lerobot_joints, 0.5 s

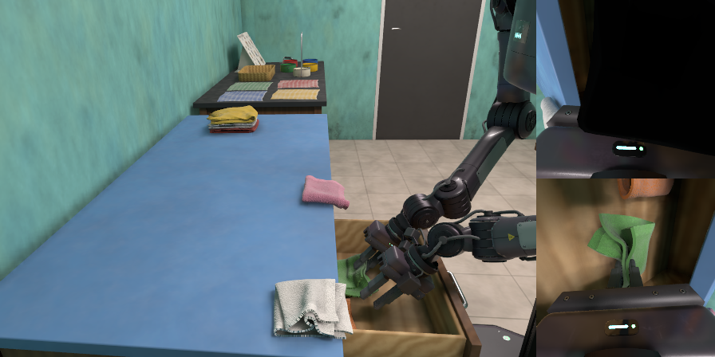R joints -8 -3 -42 69 35 -28 -78, 419 -7 655, 62 0 -79, 79 0 62, 11. L joints -4 31 -56 89 29 -36 -49, 412 147 684, 66 -1 -75, -75 1 -66, 30. Torso joints 784. Base. Camera 534 850 1285, 12 -91 -41, -99 -11 -4
{"right_j1.pos": -7.6, "right_j2.pos": -3.5, "right_j3.pos": -41.9, "right_j4.pos": 68.7, "right_j5.pos": 35.3, "right_j6.pos": -27.6, "right_j7.pos": -77.8, "right_grip.pos": 10, "left_j1.pos": -4.3, "left_j2.pos": 31.4, "left_j3.pos": -56.2, "left_j4.pos": 89.5, "left_j5.pos": 28.6, "left_j6.pos": -36.0, "left_j7.pos": -49.5, "left_grip.pos": 27, "t1.pos": 784.0, "forward.pos": 0.0, "left.pos": 0.0, "turn_left.pos": 0.0}

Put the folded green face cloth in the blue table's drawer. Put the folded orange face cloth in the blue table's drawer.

{"right_j1.pos": -5.4, "right_j2.pos": -4.5, "right_j3.pos": -41.2, "right_j4.pos": 65.2, "right_j5.pos": 34.3, "right_j6.pos": -26.5, "right_j7.pos": -76.8, "right_grip.pos": 5, "left_j1.pos": -4.3, "left_j2.pos": 31.4, "left_j3.pos": -56.2, "left_j4.pos": 89.5, "left_j5.pos": 28.6, "left_j6.pos": -36.0, "left_j7.pos": -49.5, "left_grip.pos": 27, "t1.pos": 784.0, "forward.pos": 0.2, "left.pos": -0.1, "turn_left.pos": 0.0}
